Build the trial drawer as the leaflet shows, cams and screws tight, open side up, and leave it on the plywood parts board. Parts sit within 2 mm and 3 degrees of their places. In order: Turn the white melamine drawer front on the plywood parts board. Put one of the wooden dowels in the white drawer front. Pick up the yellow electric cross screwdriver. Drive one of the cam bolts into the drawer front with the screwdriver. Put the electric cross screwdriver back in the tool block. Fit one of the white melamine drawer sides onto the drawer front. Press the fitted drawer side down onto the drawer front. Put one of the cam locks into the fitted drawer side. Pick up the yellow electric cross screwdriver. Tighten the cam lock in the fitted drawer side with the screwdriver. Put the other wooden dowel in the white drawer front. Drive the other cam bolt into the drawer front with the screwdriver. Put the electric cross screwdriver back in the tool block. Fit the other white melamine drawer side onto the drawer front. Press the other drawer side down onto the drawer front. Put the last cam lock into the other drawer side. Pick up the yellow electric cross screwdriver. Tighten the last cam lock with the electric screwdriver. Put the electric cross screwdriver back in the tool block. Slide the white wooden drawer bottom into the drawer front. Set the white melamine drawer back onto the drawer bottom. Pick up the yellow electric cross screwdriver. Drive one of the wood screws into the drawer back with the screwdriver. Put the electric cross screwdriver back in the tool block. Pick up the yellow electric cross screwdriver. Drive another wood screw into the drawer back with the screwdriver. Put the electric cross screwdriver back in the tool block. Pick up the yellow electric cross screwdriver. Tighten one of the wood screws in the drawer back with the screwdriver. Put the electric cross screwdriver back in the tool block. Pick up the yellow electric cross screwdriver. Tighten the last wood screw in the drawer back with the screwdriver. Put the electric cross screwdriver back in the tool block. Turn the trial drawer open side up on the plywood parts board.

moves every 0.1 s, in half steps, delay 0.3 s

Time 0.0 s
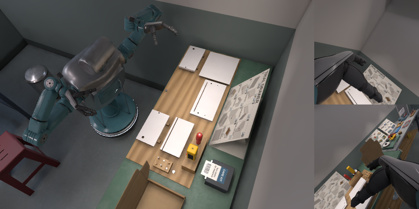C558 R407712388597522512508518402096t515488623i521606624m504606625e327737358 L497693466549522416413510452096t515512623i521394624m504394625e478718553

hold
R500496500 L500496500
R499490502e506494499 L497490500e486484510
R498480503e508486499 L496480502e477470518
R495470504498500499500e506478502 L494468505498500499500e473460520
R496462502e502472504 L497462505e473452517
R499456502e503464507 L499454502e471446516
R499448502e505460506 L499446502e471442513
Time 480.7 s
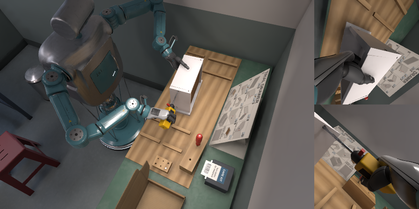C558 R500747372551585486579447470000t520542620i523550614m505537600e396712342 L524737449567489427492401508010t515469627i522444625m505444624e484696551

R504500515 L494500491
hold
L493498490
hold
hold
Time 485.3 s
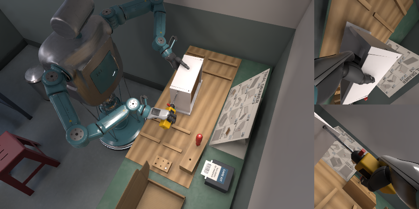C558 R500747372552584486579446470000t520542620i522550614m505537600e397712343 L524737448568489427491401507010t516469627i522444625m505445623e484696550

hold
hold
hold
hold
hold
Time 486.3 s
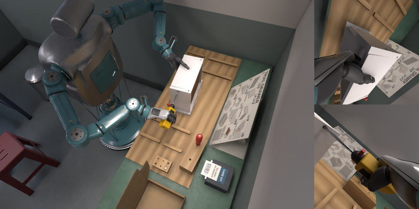C558 R500747372552584486579446470000t520542620i522550614m505537600e397712343 L524737448568489427491401507010t516469627i522444625m505445623e484696550

hold
hold
hold
R504498518
hold
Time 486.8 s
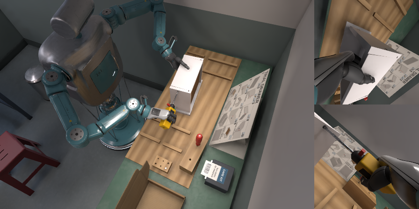C558 R500747372552584486579446470000t520542620i522550614m505537600e397712343 L524737448568489427491401507010t516469627i522444625m505445623e484696550

L492500487
R505500521
hold
L492500487
hold
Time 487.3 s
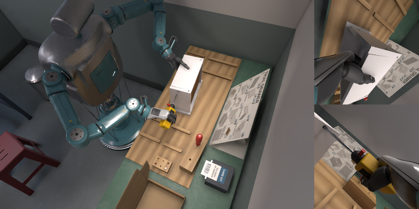C558 R500747372552584486579446470000t520542620i522550614m505537600e397712343 L524737448568489427491401507010t517469627i522445625m505445623e484696550

hold
hold
hold
hold
hold
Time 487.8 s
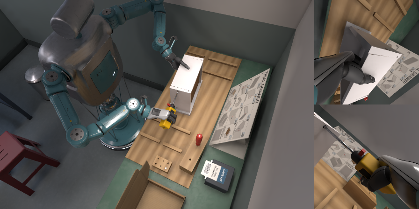C558 R500748372552584486579446470000t520542620i522550614m505537600e397713343 L524737448568489427491401507010t517469627i522445625m505445623e484696550

hold
hold
hold
hold
hold
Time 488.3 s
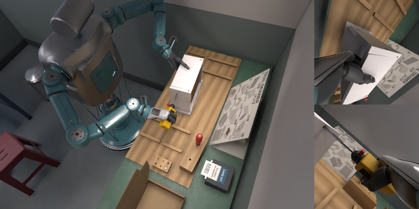C558 R500748372552584486579446470000t520542620i522550614m505537600e397713343 L524737448568489427491401507010t517469627i522445625m505445623e484696550

hold
hold
hold
hold
hold
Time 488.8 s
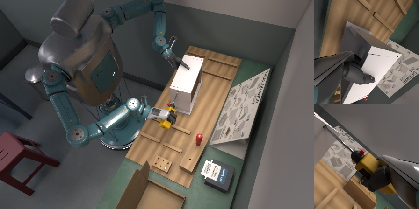C558 R500748372552584486579446470000t520542620i522550614m505537600e397713343 L524737448568489427491401507010t517469627i522445625m505445623e484696550

R505498521
hold
hold
hold
hold
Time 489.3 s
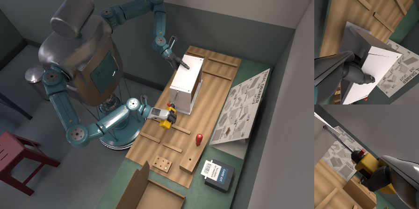C558 R500748372552584486579446470000t520542620i522550614m505537600e397713343 L524737448568489427491401507010t517469627i522445625m505445623e484696550

hold
hold
hold
L492498487
hold
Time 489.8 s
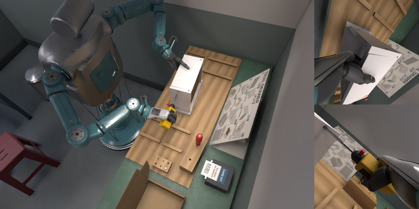C558 R501748372552584486579446470000t520542620i522550614m505537600e397713343 L524737448568489427491401507010t517469627i522445625m505445623e484696550

hold
hold
hold
hold
hold
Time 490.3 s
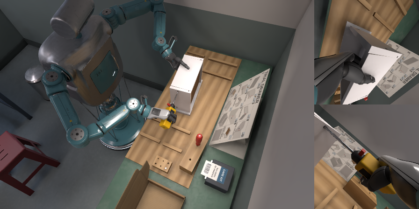C558 R501748372552584486579446470000t520542620i522550614m505537600e397713343 L524737448568489427492401507010t517469627i522445625m505445623e484696550

hold
hold
L492500487
hold
hold
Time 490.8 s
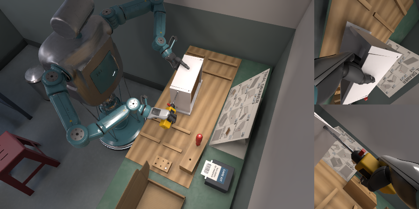C558 R501748372552584486579446470000t520542620i522550614m505537600e397713343 L524737448568489427492401507010t517469627i522445625m505445623e484696550

hold
hold
hold
hold
R505496521
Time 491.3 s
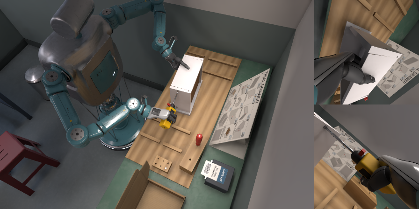C558 R501748372552584486579446470000t520542620i522550614m505537600e397713343 L524737448568489427492401507010t517469627i522445625m505445623e484696550

hold
hold
hold
hold
hold
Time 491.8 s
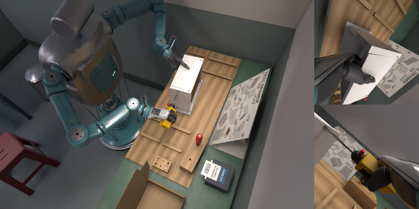C558 R501747372552584486579446470000t520542620i522550614m505537600e397713343 L524737448568489427492401507010t517469627i522445625m505445623e484696550

hold
hold
hold
hold
hold
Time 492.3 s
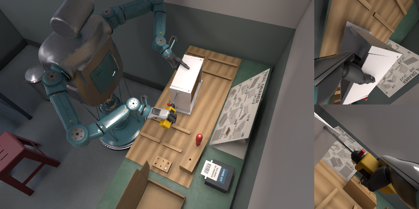C558 R501747373552584486579446470000t520542620i522550614m505537600e397713343 L524737448568489427492401507010t517469627i522445625m505445623e484696550

hold
hold
hold
hold
hold
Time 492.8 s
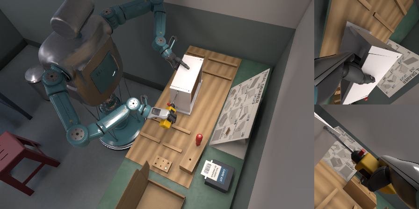C558 R501747373552584486579446470000t520542620i522550614m505537600e397713343 L524737448568489427492401507010t517469627i522445625m505445623e484696550

hold
L492500487497504498500
hold
R505498521 L492500484498502496500
L492498484498502496500
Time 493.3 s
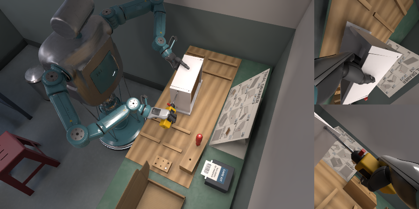C558 R501747373552584486579446470000t520542620i522550614m505537600e397713343 L524737448568489427491401507009t517469627i522445625m505445623e484696550

L490498486495504497500
hold
L490498486497504498500
hold
L492498484
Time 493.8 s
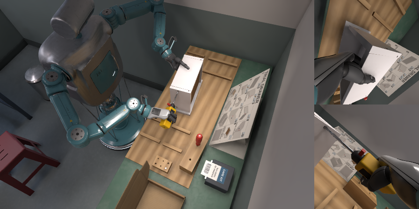C558 R501747373552584486579446470000t519542620i522550614m505537600e397713343 L524737448568487427489401508009t518469627i522445625m505445623e484697549

hold
hold
hold
hold
hold
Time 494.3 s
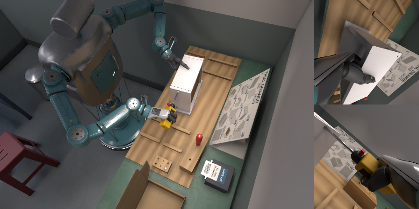C558 R501747373552584486579446470000t519542620i522550614m505537600e397713343 L524737448567486427489401508009t518469627i522445625m505445623e484697549

hold
hold
hold
hold
hold
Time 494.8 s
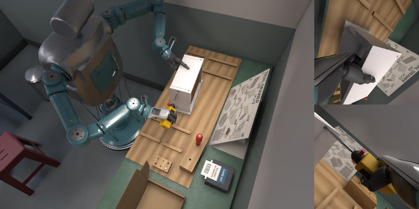C558 R501747373552584486579446470000t519542620i522550614m505537600e397713343 L524738448567486427489401508009t518469627i522445625m505445623e484697549

hold
hold
hold
hold
hold
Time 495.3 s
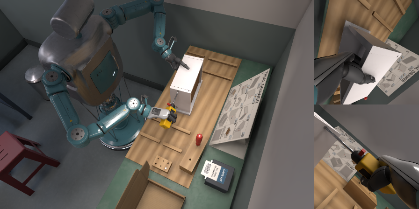C558 R501747373552584486579446470000t519542620i522550614m505537600e397713343 L524738448567486427489401508009t518469627i522445625m505445623e484697549

hold
hold
hold
hold
R505498521
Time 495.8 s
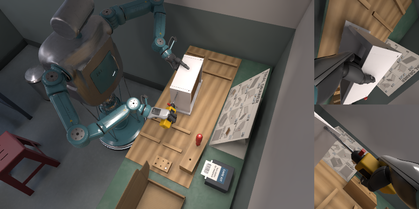C558 R501747373552584486579446470000t519542620i522550614m505537600e397713343 L524738448567486427489401508009t518469627i522445625m505445623e484697549

hold
hold
hold
hold
hold
